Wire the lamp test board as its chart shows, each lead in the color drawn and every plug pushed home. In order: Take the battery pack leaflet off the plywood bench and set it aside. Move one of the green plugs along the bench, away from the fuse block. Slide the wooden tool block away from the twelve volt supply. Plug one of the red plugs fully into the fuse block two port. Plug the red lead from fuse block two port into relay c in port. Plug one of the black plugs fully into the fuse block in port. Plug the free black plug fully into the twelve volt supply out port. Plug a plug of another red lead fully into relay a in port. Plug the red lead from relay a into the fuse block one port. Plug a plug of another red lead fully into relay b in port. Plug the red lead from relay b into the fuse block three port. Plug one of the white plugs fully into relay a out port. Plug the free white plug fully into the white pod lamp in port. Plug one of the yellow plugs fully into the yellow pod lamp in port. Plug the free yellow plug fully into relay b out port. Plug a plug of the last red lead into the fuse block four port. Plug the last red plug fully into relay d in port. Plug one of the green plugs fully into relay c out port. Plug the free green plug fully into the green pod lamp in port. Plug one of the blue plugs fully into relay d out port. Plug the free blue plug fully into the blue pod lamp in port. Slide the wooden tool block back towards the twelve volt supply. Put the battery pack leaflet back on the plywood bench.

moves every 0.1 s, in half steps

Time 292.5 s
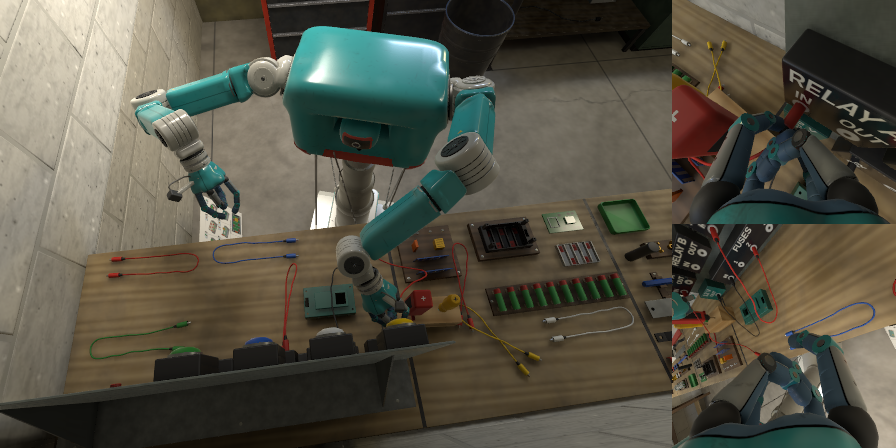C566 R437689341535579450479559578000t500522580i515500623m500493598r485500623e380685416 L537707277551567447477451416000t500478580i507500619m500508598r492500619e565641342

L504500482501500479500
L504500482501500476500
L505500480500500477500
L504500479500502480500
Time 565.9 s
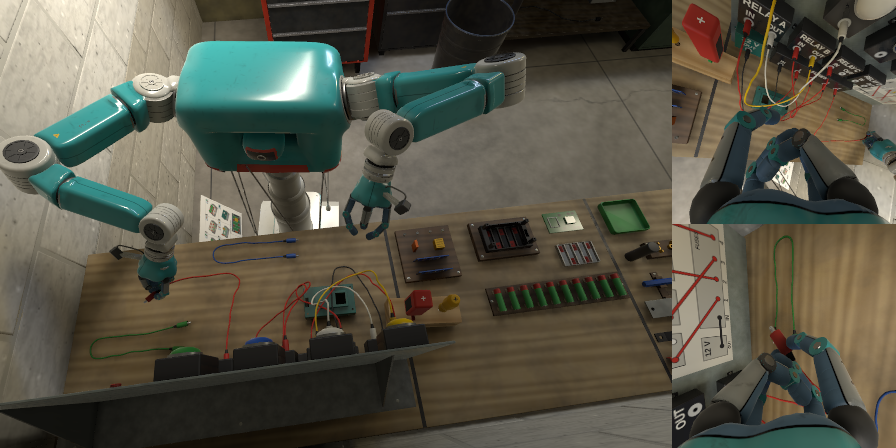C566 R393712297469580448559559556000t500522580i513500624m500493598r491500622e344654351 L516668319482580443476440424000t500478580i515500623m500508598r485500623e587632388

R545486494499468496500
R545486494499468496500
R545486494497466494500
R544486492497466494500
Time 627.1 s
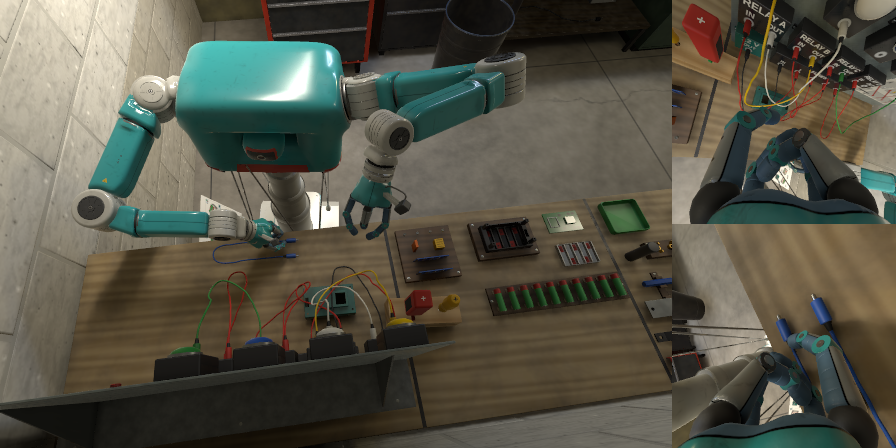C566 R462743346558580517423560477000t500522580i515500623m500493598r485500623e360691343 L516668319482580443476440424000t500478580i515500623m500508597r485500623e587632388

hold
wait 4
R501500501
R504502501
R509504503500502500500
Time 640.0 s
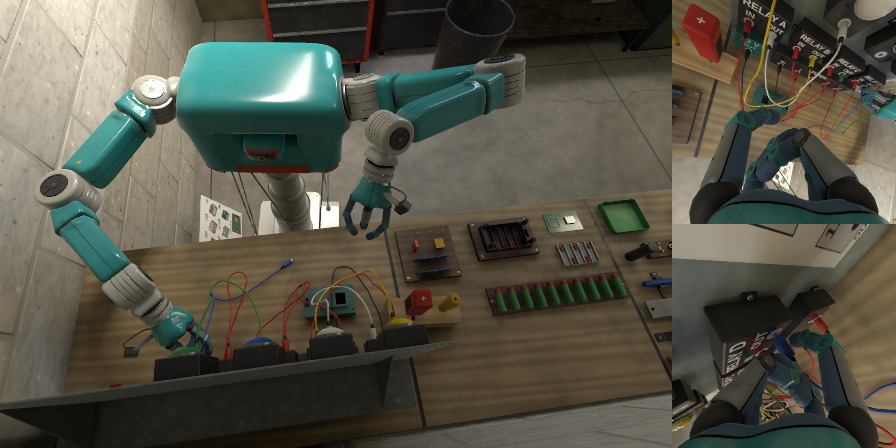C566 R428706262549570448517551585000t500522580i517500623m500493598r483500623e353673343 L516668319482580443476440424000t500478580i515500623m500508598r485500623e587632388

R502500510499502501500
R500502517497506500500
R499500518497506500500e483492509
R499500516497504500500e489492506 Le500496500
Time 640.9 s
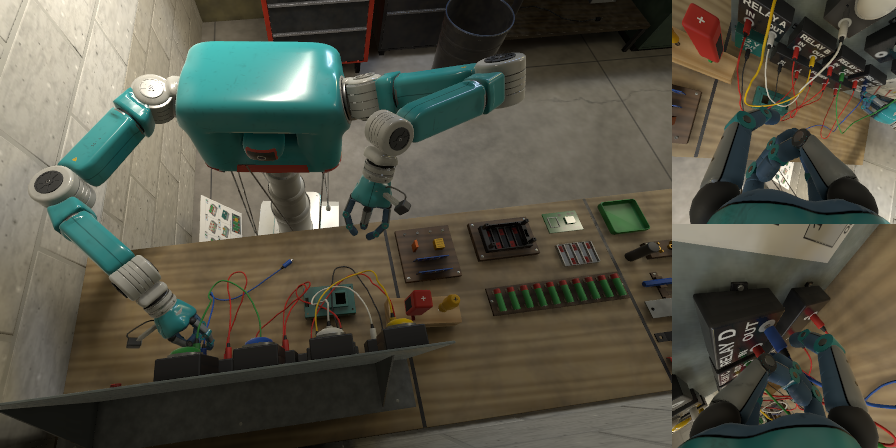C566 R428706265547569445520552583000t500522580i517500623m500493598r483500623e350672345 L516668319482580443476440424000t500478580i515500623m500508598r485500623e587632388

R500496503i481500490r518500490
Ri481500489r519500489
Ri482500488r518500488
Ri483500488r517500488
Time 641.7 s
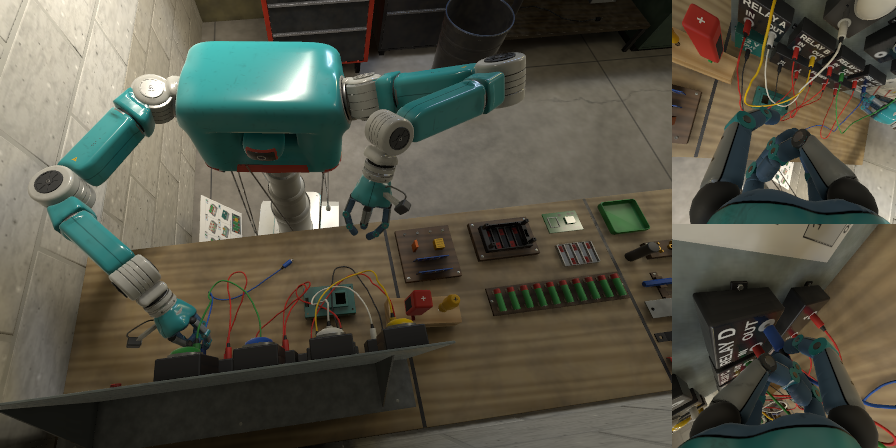C566 R428706266547569445520552583000t500522580i508500620m500493598r492500620e350672345 L516668319482580443476440424000t500478580i515500623m500507598r485500623e587632388

R501498499
R503498494501502499500
R503498491501502493500
R501496490501500484500
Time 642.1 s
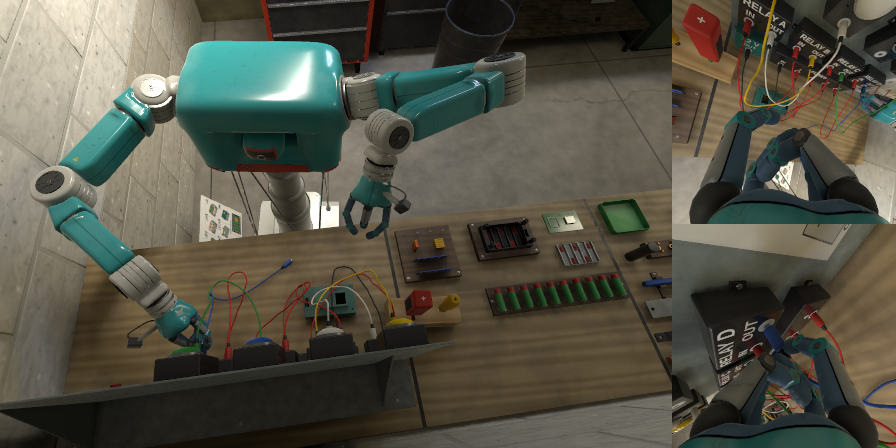C566 R428707266548569446521551583000t500522580i508500620m500493598r492500620e350672345 L516668319482580442476440424000t500478580i515500623m500508598r485500623e587632388

R498498487501500476500
R497498486502500472500
R498498487502500472500
R498498490501502473500
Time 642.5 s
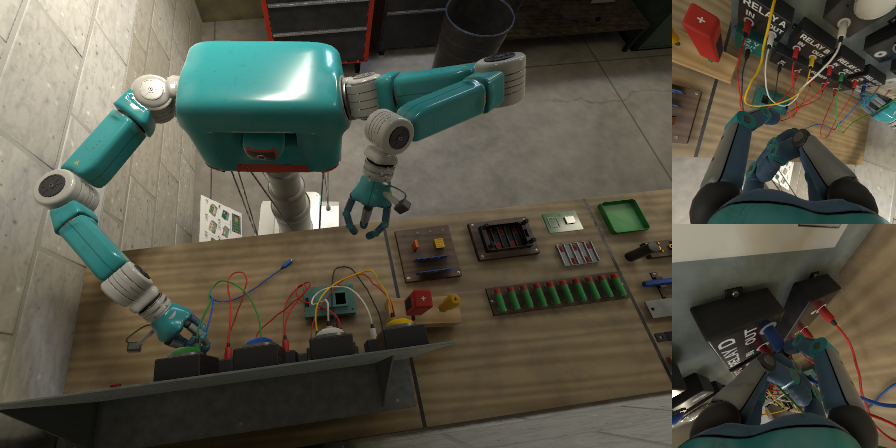C566 R428707264560560448529544585000t500522580i508500620m500493598r492500620e348678346 L516668319482580443476440424000t500478580i515500623m500507598r485500623e587632388

R499498493500502483500
R499496493
hold
hold
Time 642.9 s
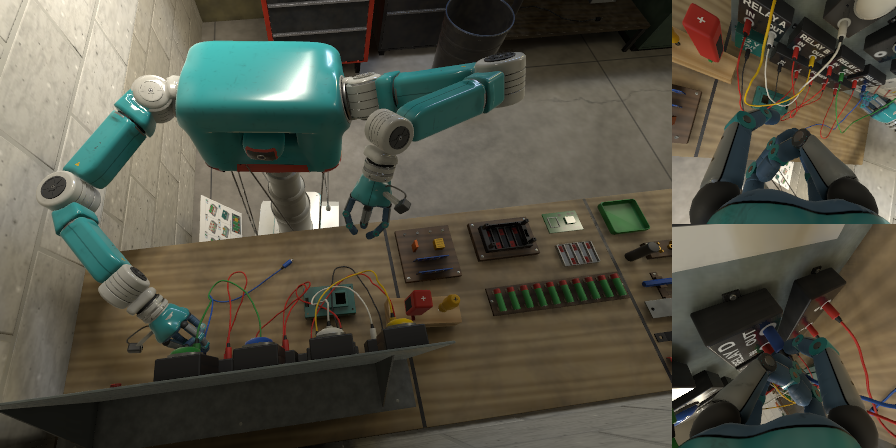C566 R428707264564556447533542585000t500522580i508500620m500493598r492500620e347680347 L516668319482580443476440424000t500478580i515500623m500508598r485500623e587632388

R501496490499500504500
R501496487497500511500
R501494484496502518500
R503494483496502521500
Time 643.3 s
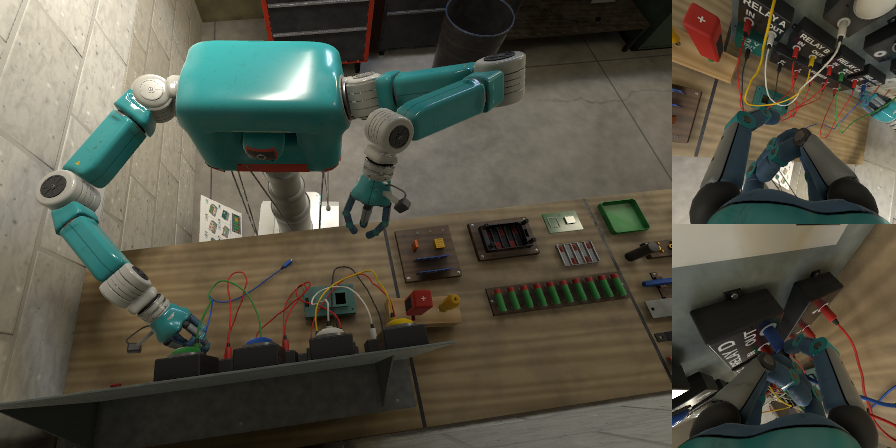C566 R428707264561559447530544585000t500522580i508500620m500493597r492500619e348678346 L516668319482580442476440424000t500478580i515500623m500508597r485500623e587632388

R503494483496502521500
R501494482496500521500
R503494480495500520500
R503494480496502516500
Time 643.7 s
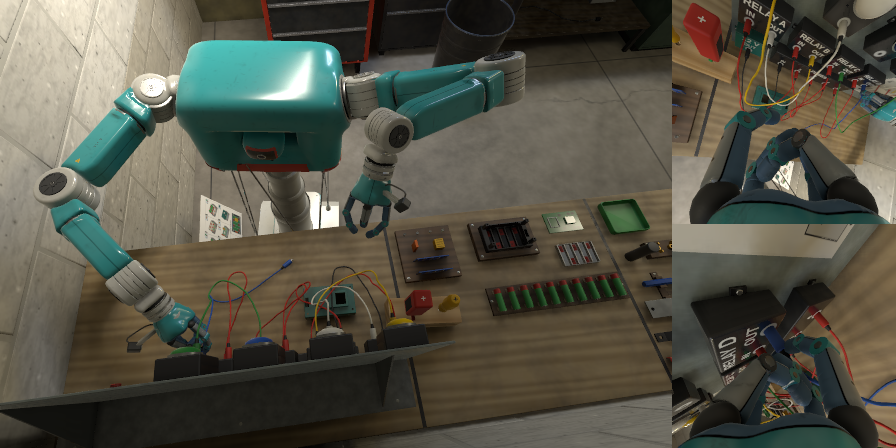C566 R428707264550568447522550584000t500522580i509500620m500493598r493500619e351674344 L516668319482580442476440424000t500478580i515500623m500507598r485500623e587632388

R500494480497502506500
R498496482499502496500
R498496487
R500494494497500497500
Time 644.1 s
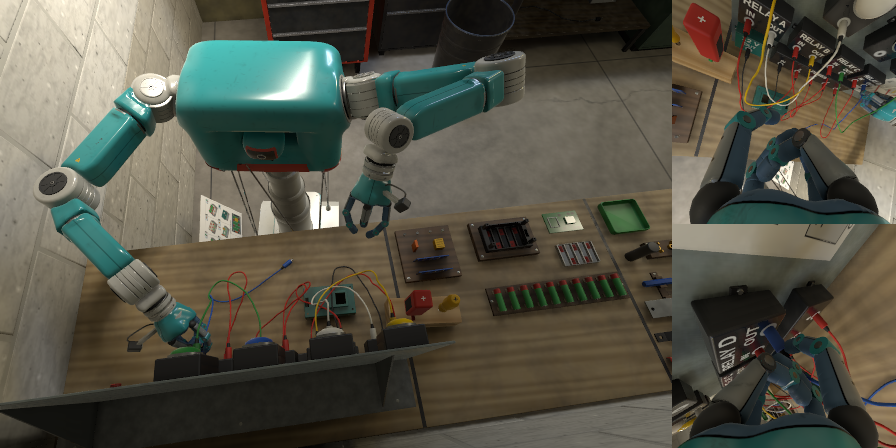C566 R428707264549568446522550584000t500522580i509500620m500493598r493500619e351673344 L516668319482580442476440424000t500478580i515500623m500508598r485500623e587632388

R500494494
R500494494
hold
hold
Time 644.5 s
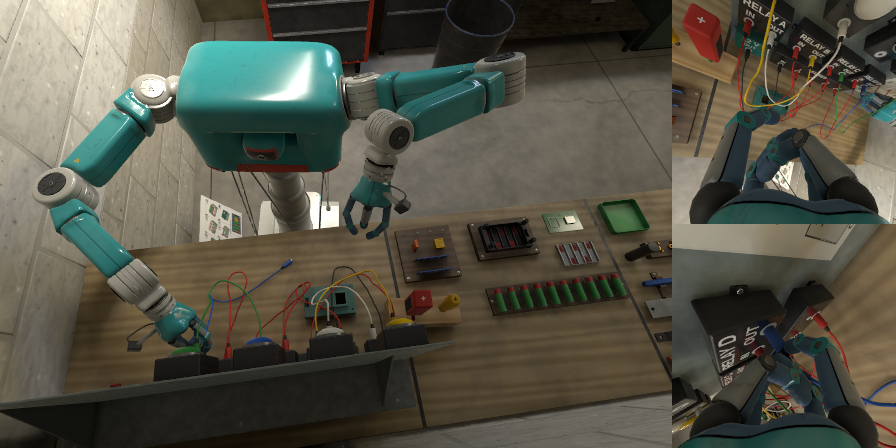C566 R428707264550568446522551584000t500522580i509500620m500493598r493500619e351673344 L516668319482580443476440424000t500478580i515500623m500507598r485500623e587632388

Ri494500495m500492496r504500497
Ri509500499m500490489r491500499
hold
Ri509500499r491500499
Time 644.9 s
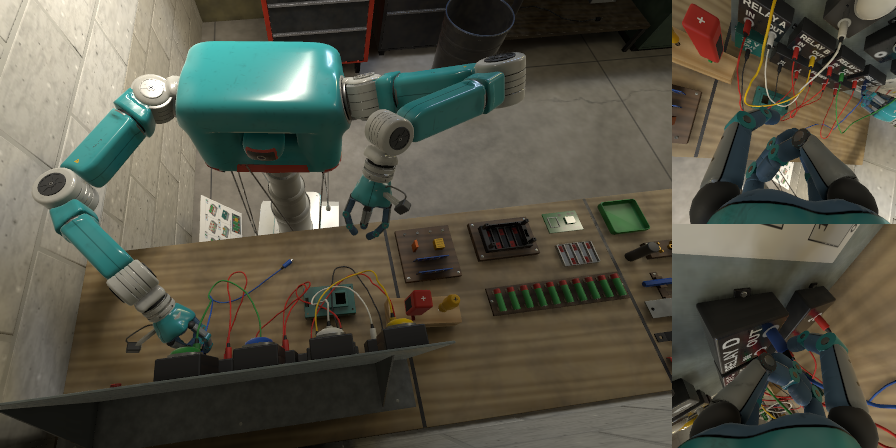C566 R428706263550568446522551583000t500522580i515500618m500493599r486500618e351673344 L516668319482580443476440424000t500478580i515500623m500508598r485500623e587632388

Ri510500499r490500501
Ri502500503r497500504
Ri496500503r503500503
Ri492500502r506500502
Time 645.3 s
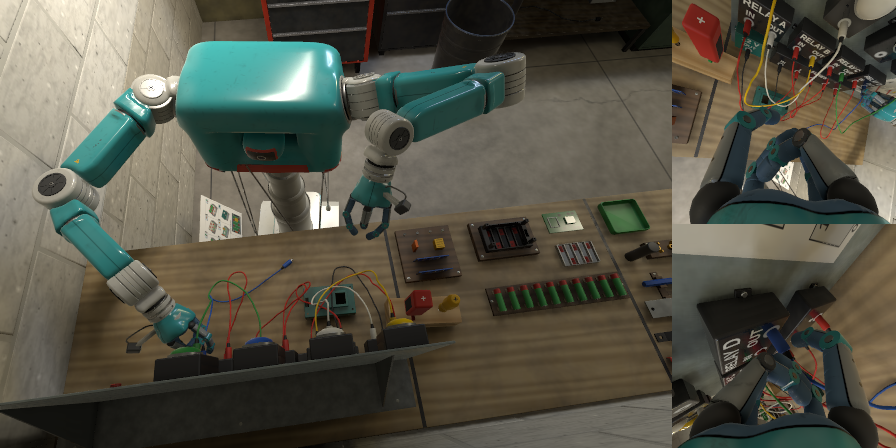C566 R428706263550568446522551583000t500522580i518500621m500492598r483500621e351673344 L516668319482580443476440424000t500478580i515500623m500508598r485500623e587632388

Ri495500502r503500502
Ri498500502r501500502
hold
hold
R489484517
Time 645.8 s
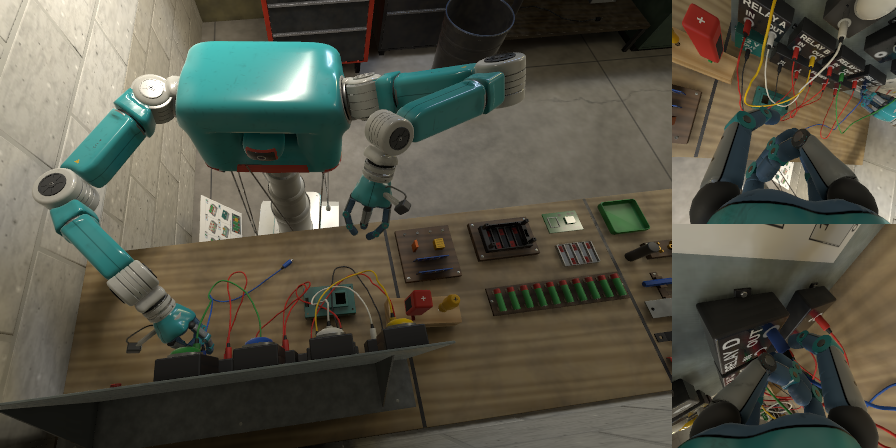C566 R428706263550568446522551583000t500522580i515500623m500493599r485500623e351673344 L516668319482580443476440424000t500478580i515500623m500507598r485500623e587632388

R479472536
R471462561499496501500
R470462582500488503500
R474468595500480506500
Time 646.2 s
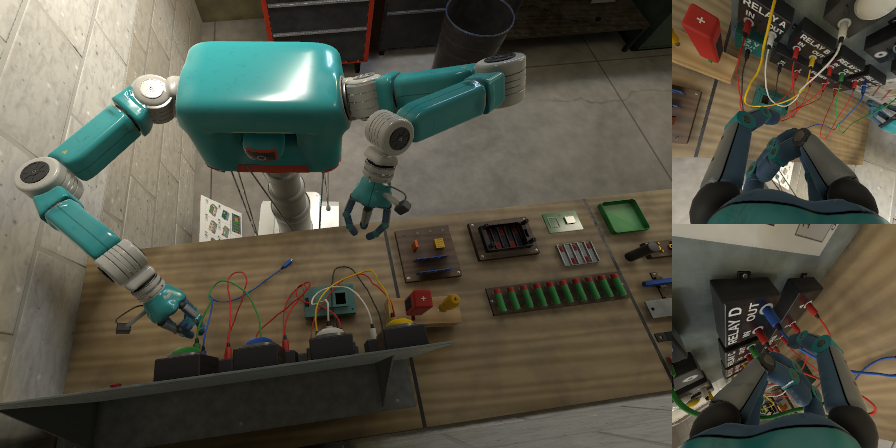C566 R423700275551568447518552584000t500522580i515500623m500492598r485500623e341669350 L516668319482580443476440424000t500478580i515500623m500508597r485500623e587632388

R481476599499474507500e443474547
R491484595496468510500
R500490583494464511500
R508496569496464510500
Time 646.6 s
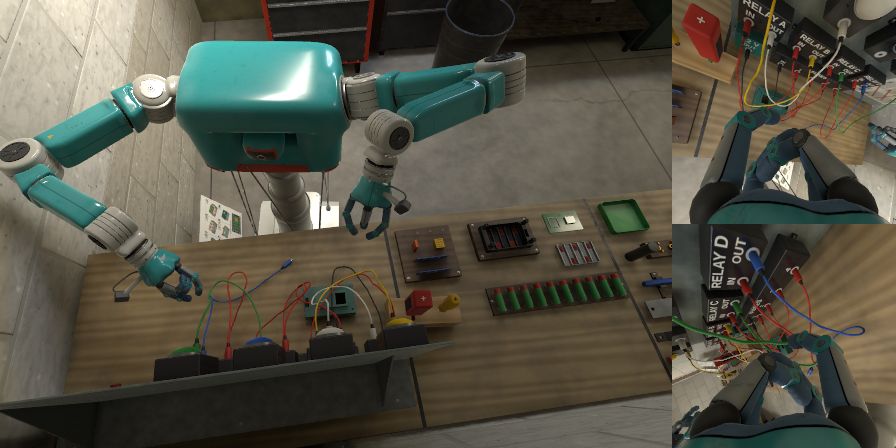C566 R421697295557570457496555584000t500522580i515500623m500493599r485500623e331665359 L516668319482580443476440424000t500478580i515500623m500507598r485500623e587632388

R513498558494464509500
R515502554493464510500
R515500554493464510500
R515500554494462509500
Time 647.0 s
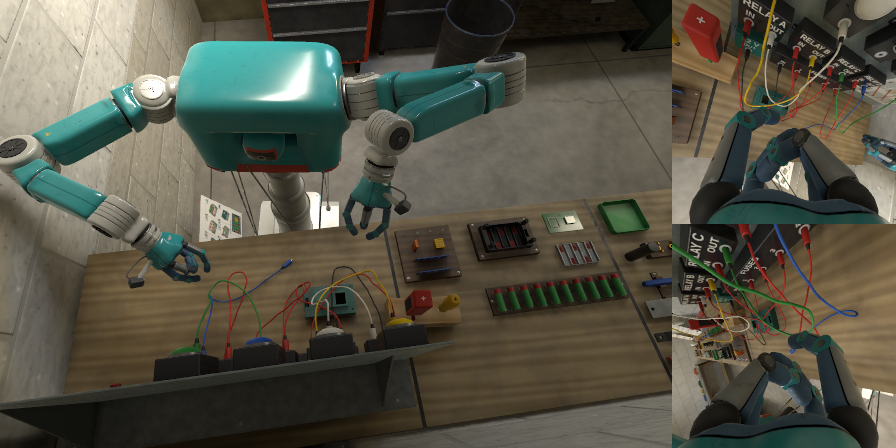C566 R424697307561573469471557576000t500522580i515500623m500493599r485500623e329665361 L516668319482580443476440424000t500478580i515500623m500508598r485500623e587632388

R515500554493462507500
R518504551492464509500
R522508546492464509500
R526514542492464509500
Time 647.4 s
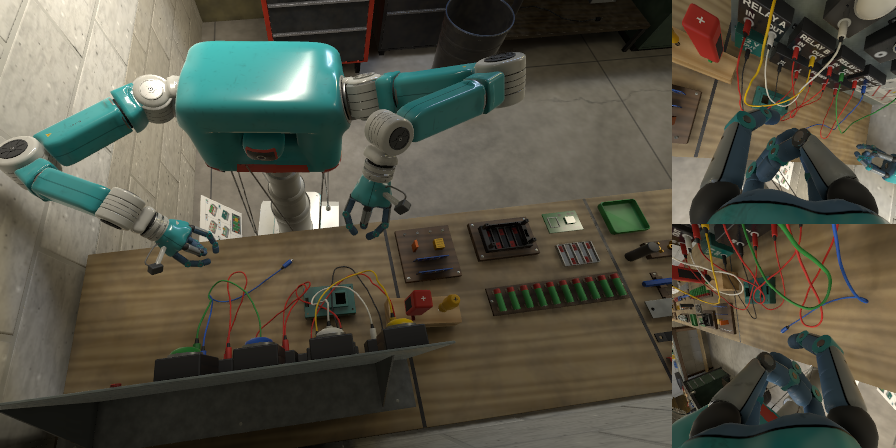C566 R428699318563575482448559562000t500522580i515500623m500492598r485500623e330666360 L516668319482580443476440424000t500478580i515500623m500507598r485500623e587632388

R530520535492464506500
R531526528490466504500
R536530524489466503500
R538532521487464502500
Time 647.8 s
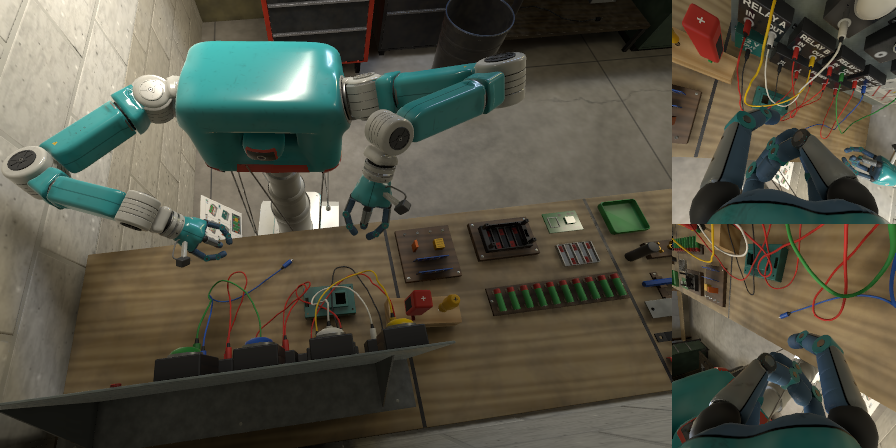C566 R435705324564577493432560541000t500522580i515500623m500493599r485500623e334670356 L516668319482580443476440424000t500478580i515500623m500507598r485500623e587632388

R541534518487464502500
R541534518489464503500
R540536519489464503500
R540536519487466502500
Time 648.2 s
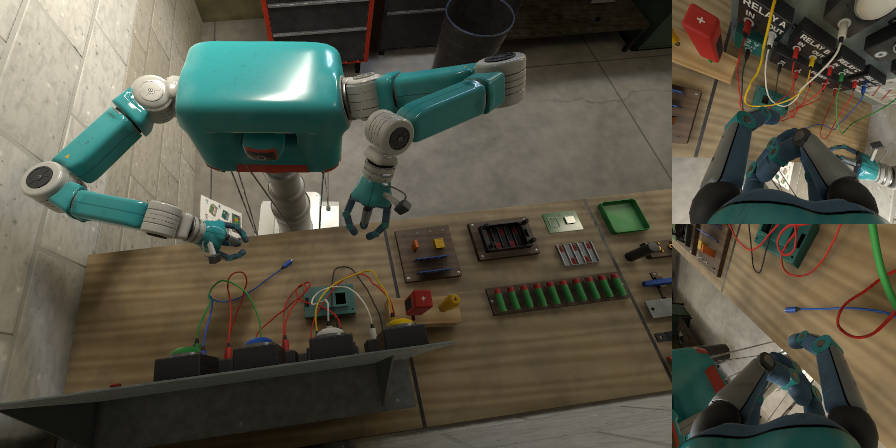C566 R442712328563578502424562519000t500522580i515500623m500492598r485500623e341677350 L516668319482580443476440424000t500478580i515500623m500508597r485500623e587632388

R540536516487466502500e539520477
R543540511489464503500
R547544504490466502500
R551556480492470500500
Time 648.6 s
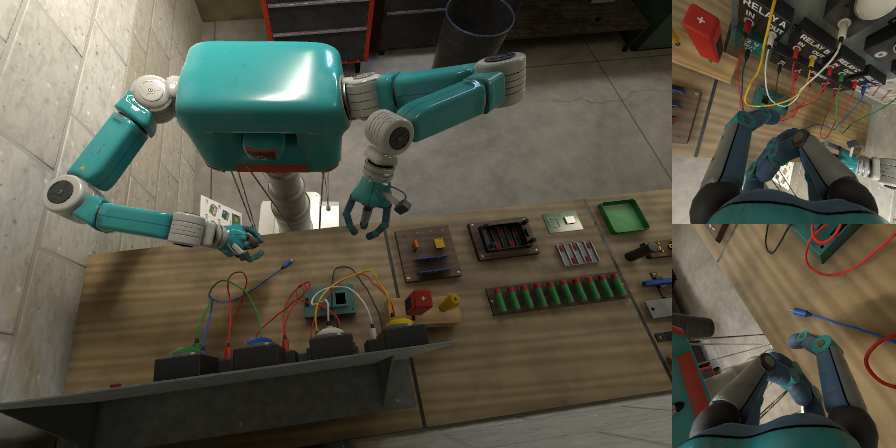C566 R453722331560579513421561490000t500522580i515500623m500493599r485500623e351682345 L516668319482580443476440424000t500478580i515500623m500507598r485500623e587632388

R549566458492478500500
R536572463494486500500
R520572477496492499500
R507554490
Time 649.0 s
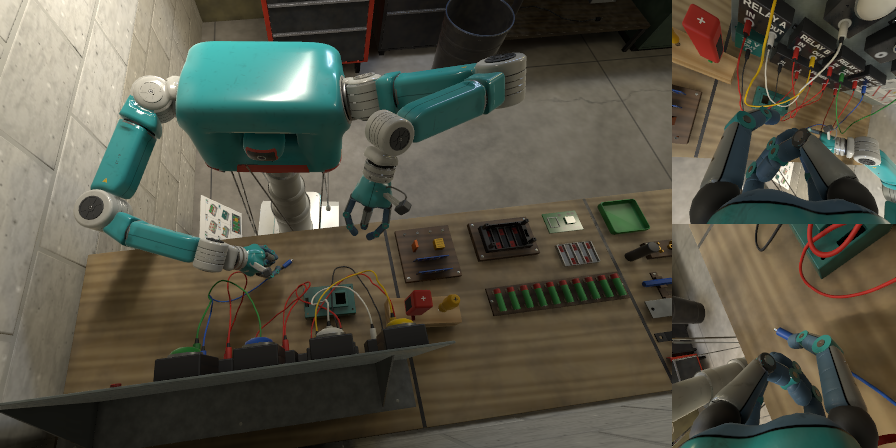C566 R461737324558580517423561478000t500522580i515500623m500493599r485500623e362692342 L516668319482580443476440424000t500478580i515500623m500508598r485500623e587632388

R501534499
R501516501
R500506503
hold
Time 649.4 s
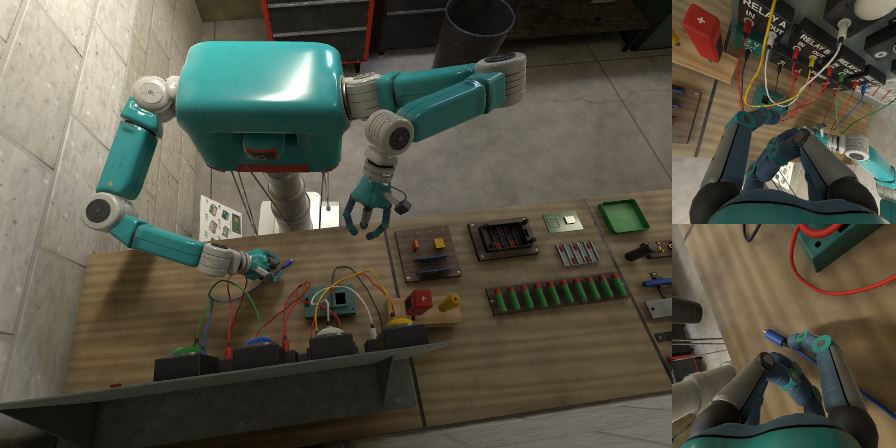C566 R461743323558579517424561478000t500522580i515500623m500492598r485500623e363695343 L516668319482580443476440424000t500478580i515500623m500507598r485500623e587632388

R499498501
hold
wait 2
R501498501
R504500504
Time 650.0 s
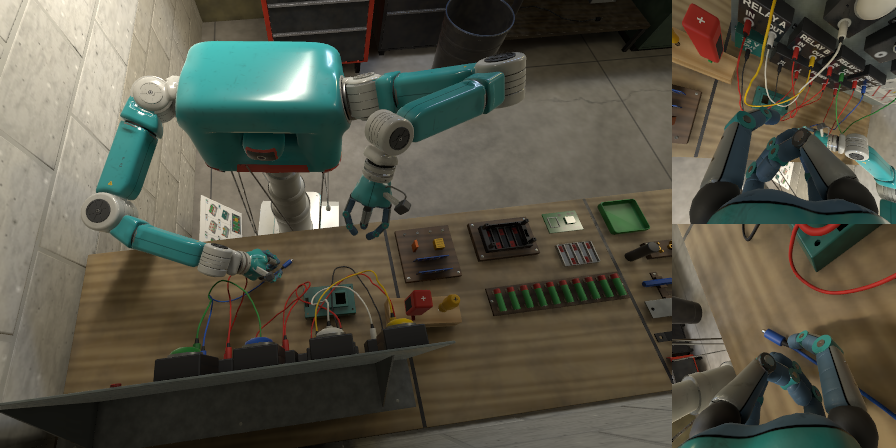C566 R461743323558579517424561478000t500522580i515500623m500493598r485500623e363695343 L516668319482580443476440424000t500478580i515500623m500508598r485500623e587632388

R507504507500502500500
R506504508
R506504508500502500500
R507504507
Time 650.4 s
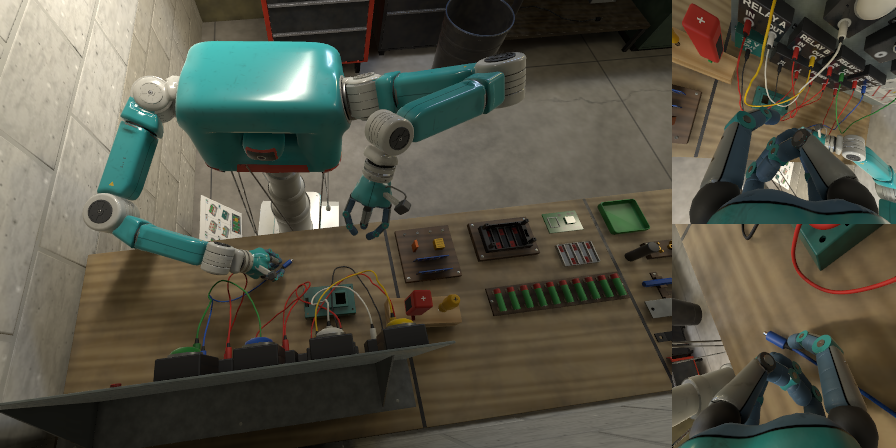C566 R462744324559580516423561479000t500522580i515500623m500492598r485500623e364695343 L516668319482580443476440424000t500478580i515500623m500507598r485500623e587632388

R507504507
R504504507501502501500
R504506507
R506506508499502501500
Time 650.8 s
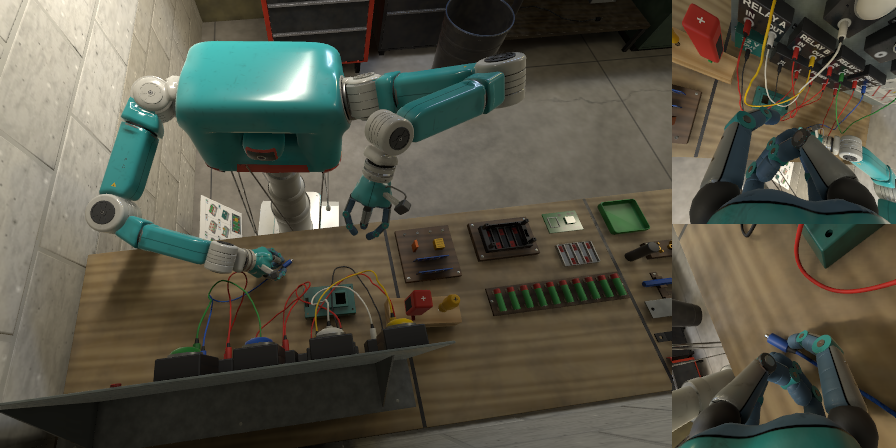C566 R463746326558580516423560480000t500522580i515500623m500493599r485500623e365696343 L516668319482580443476440424000t500478580i515500623m500507598r485500623e587632388

R506506506
R504504504
R504506504
R501508504
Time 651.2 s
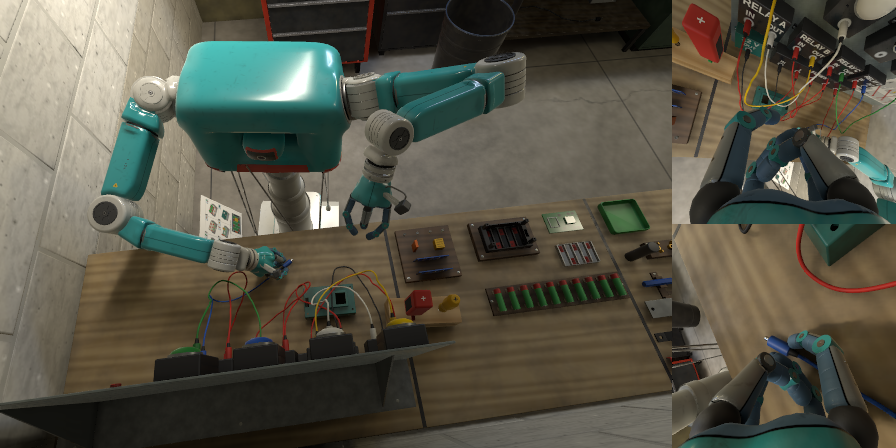C566 R465748326558580515422560480000t500522580i515500623m500492598r485500623e366697343 L516668319482580443476440424000t500478580i515500623m500508597r485500623e587632388

R500508503
R500508503
R499498501
Ri500500501r500500501
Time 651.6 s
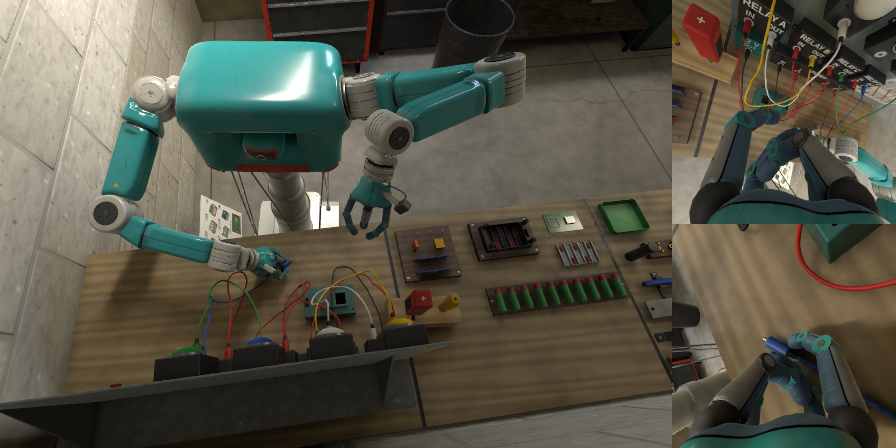C566 R464748327558580515422560480000t500522580i515500623m500493599r485500623e366697343 L516668319482580443476440424000t500478580i515500623m500507598r485500623e587632388

R501498501
hold
R501498501i501500501
hold
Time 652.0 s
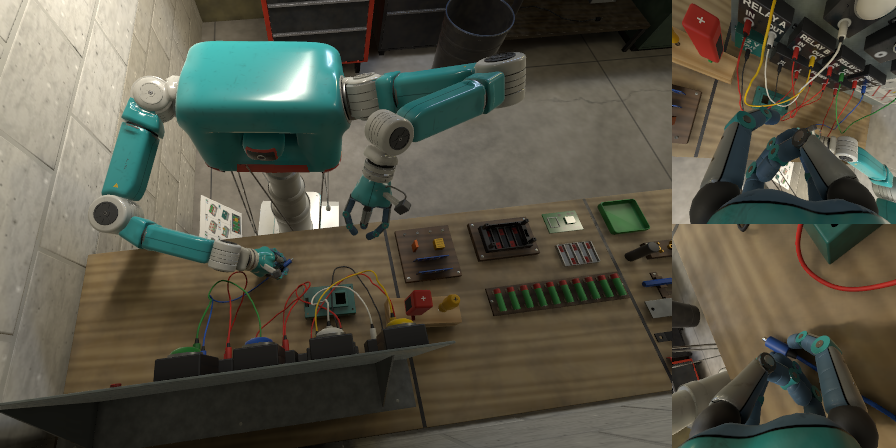C566 R465748326558580515422560480000t500522580i514500623m500493598r485500623e366697343 L516668319482580443476440424000t500478580i515500623m500508598r485500623e587632388

Ri495500500r507500500
Ri484500493r516500493
Rr515500493
Rr512500494
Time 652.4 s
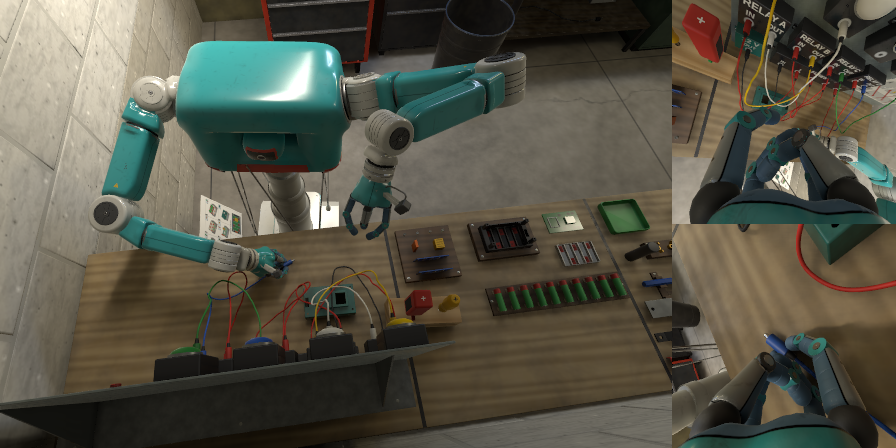C566 R465748326558580515422560480000t500522580i511500623m500492598r488500624e366697343 L516668319482580443476440424000t500478580i515500623m500507598r485500623e587632388

Ri487501493r511500494
Ri488501493
Ri488501493
Ri488501494r511500495
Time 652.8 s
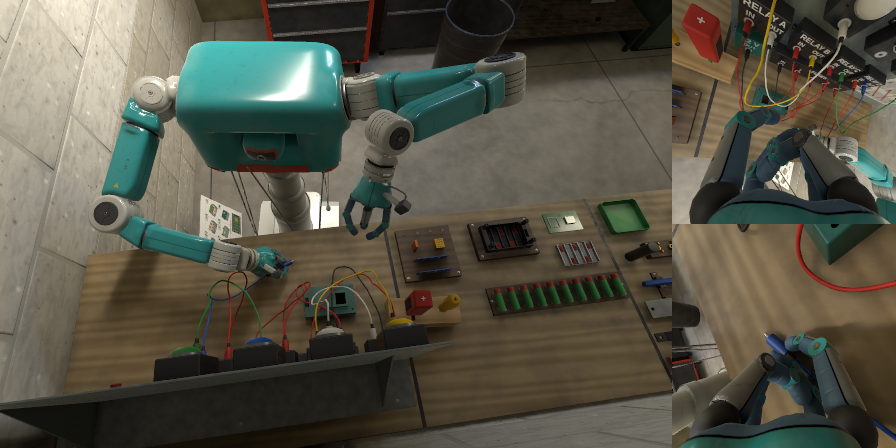C566 R465748326558580515422560480000t500522580i511500623m500493599r488500624e366697343 L516668319482580443476440424000t500478580i515500623m500507598r485500623e587632388

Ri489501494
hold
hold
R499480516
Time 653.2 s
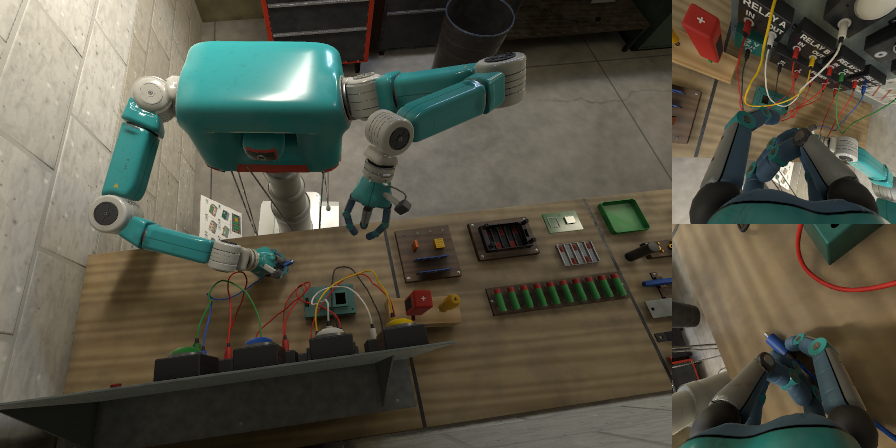C566 R465748327558580515422560480000t500522580i511500623m500492598r488500624e366697343 L516668319482580443476440424000t500478580i515500623m500508597r485500623e587632388

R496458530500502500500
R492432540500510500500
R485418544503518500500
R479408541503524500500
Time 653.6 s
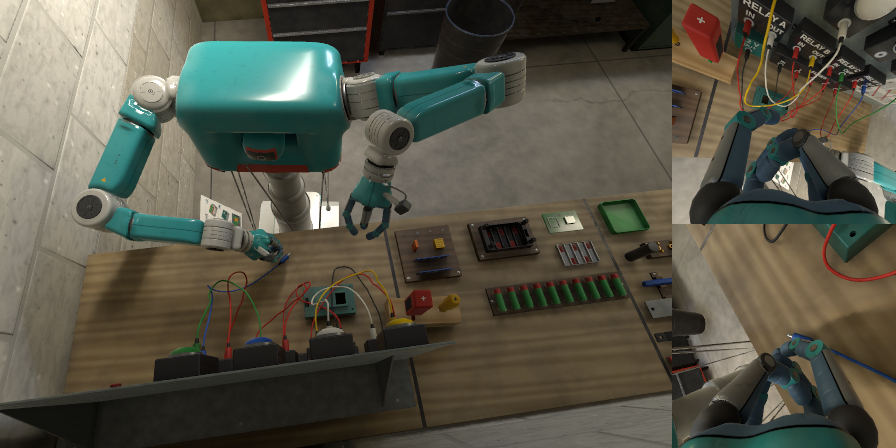C566 R462734335559580511421560488000t500522580i504500619m500493599r494500621e360690342 L516668319482580443476440424000t500478580i515500623m500507598r485500623e587632388

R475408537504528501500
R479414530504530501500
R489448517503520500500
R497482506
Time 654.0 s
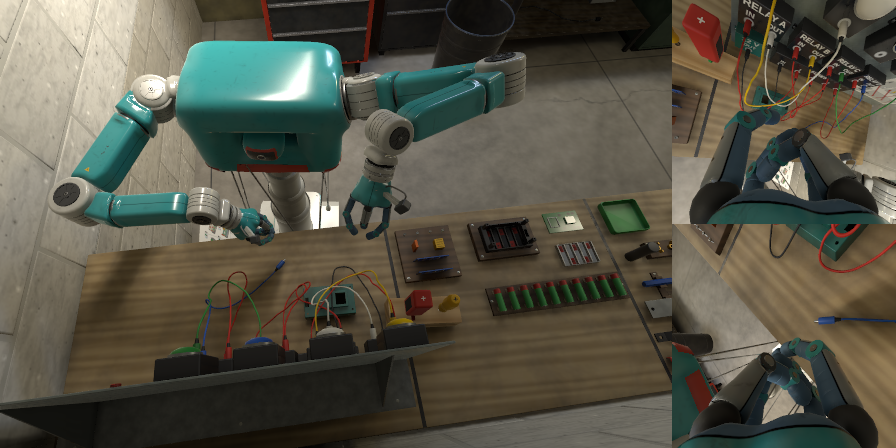C566 R459720340560580502420560502000t500522580i504500619m500493598r494500621e355680343 L516668319482580443476440424000t500478580i515500623m500508598r485500623e587632388

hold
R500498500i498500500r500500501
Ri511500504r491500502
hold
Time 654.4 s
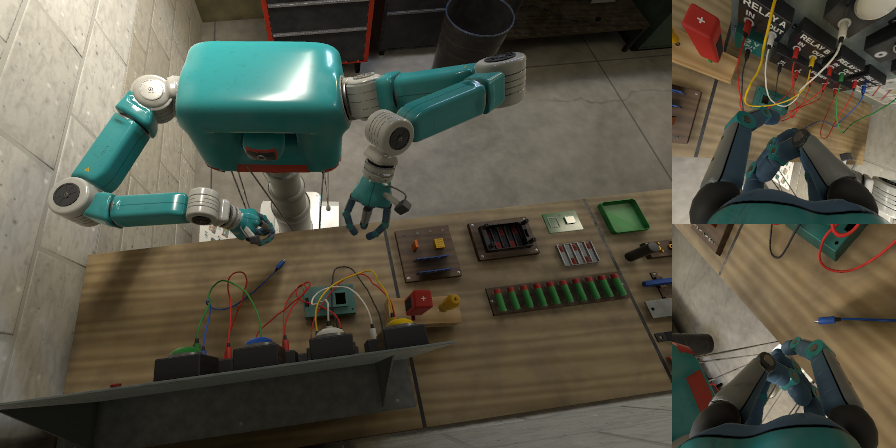C566 R459720340560580502420560503000t500522580i508500621m500492598r490500622e354680343 L516668319482580443476440424000t500478580i515500623m500507598r485500623e587632388

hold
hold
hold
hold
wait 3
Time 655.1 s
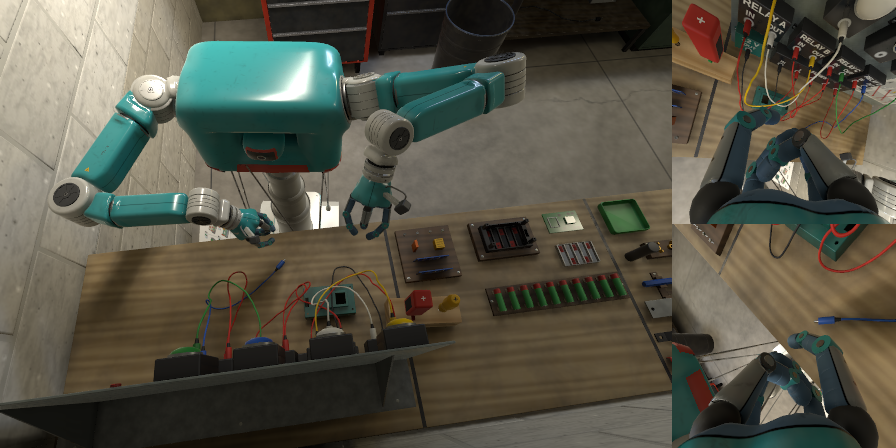C566 R459720339560580502420560503000t500522580i515500623m500492598r485500623e354680343 L516668319482580443476440424000t500478580i515500623m500508598r485500623e587632388

R500504497500492500500
R500512489497484500500
R501520482499478499500
R501524479499474499500
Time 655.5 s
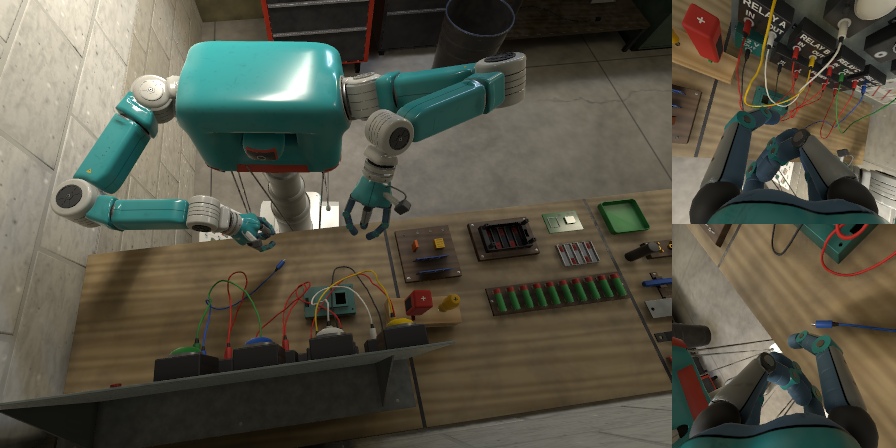C566 R459723337560580507420560494000t500522580i515500623m500493598r485500623e355682343 L516668319482580443476440424000t500478580i515500623m500507598r485500623e587632388

R503526477499470499500
R503526477497470500500
R501526476497472500500
R501526476500472500500
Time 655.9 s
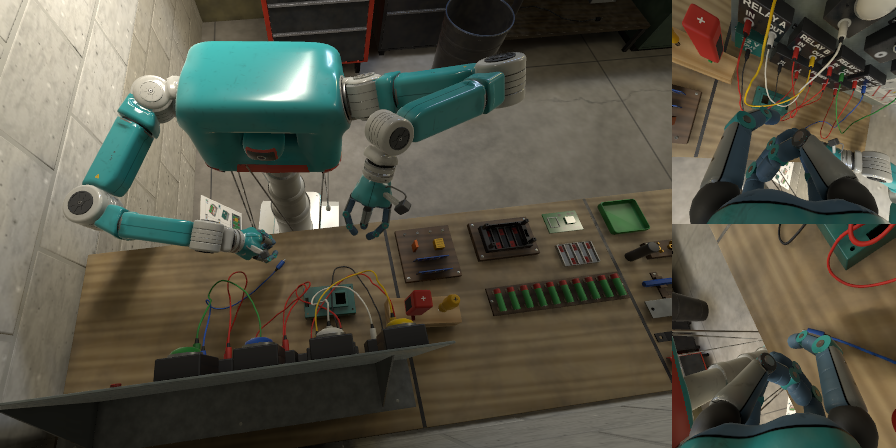C566 R459729332557580519424560476000t500522580i515500623m500493599r485500623e359687342 L516668319482580443476440424000t500478580i515500623m500508598r485500623e587632388

R503524477499470499500
R500526477497470500500
R497536477497476500500
R493546479499484499500
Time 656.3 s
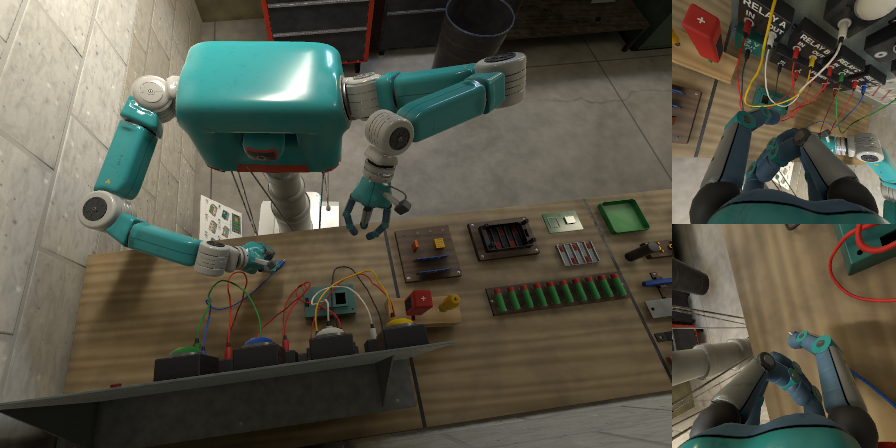C566 R459736327552580530430560461000t500522580i515500623m500492598r485500623e365692341 L516668319482580443476440424000t500478580i515500623m500508598r485500623e587632388

R491540483
R493526490
R497514497499500501500
hold
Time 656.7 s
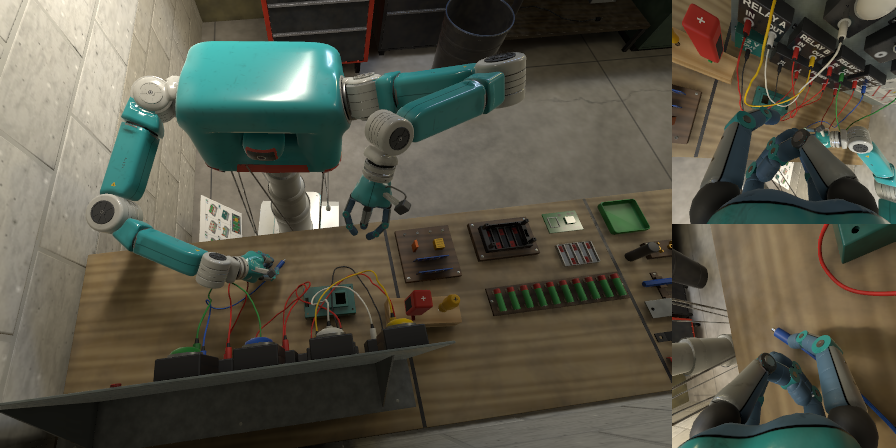C566 R457743324552580531432560458000t500522580i515500623m500493599r485500623e366695342 L516668319482580443476440424000t500478580i515500623m500507598r485500623e587632388

R500500500
hold
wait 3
R500498503
R503502503
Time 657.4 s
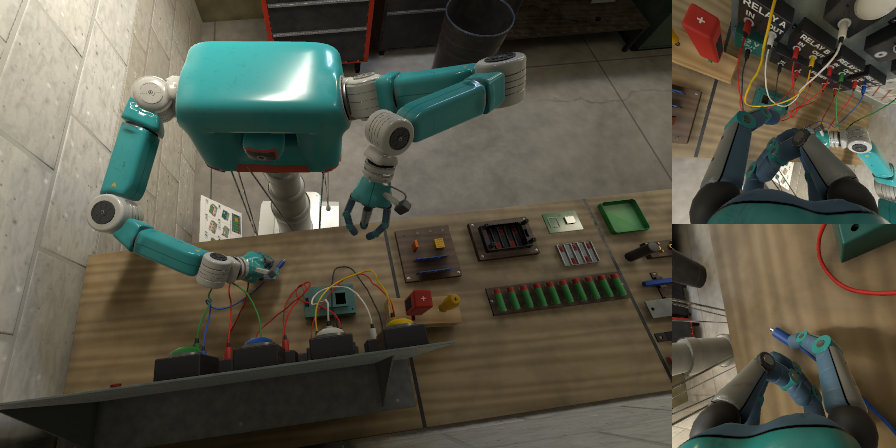C566 R458743324551580531432560458000t500522580i515500623m500492598r485500623e366695342 L516668319482580443476440424000t500478580i515500623m500507598r485500623e587632388

R504506504
R506506506
R504506504
R506506503
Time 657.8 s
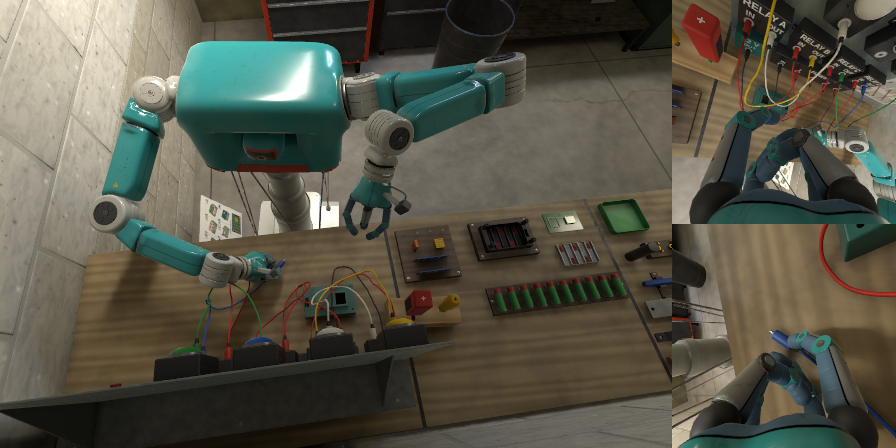C566 R459745325551580531432560458000t500522580i515500623m500493599r485500623e367696342 L516668319482580443476440424000t500478580i515500623m500507598r485500623e587632388

R506506503
R504504504
R504506504501498501500
R504506504
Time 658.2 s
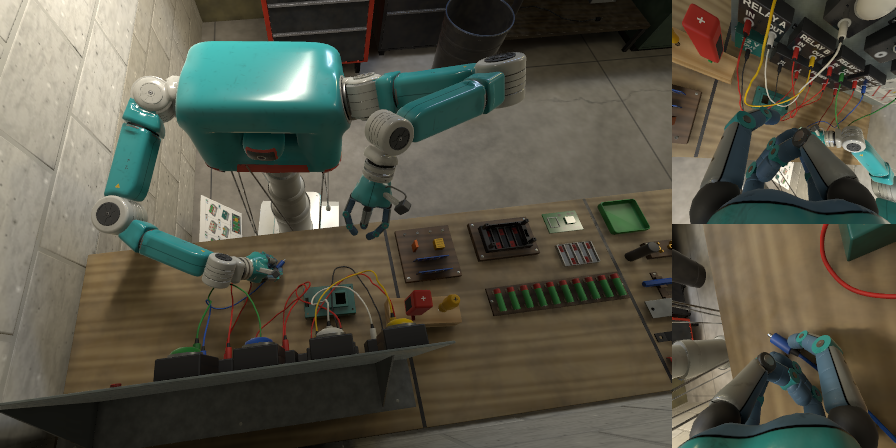C566 R460747325551580532432560458000t500522580i515500623m500492598r485500623e368697342 L516668319482580443476440424000t500478580i515500623m500508597r485500623e587632388

R503508503500500500500
R500508503
R500508503
R500508503
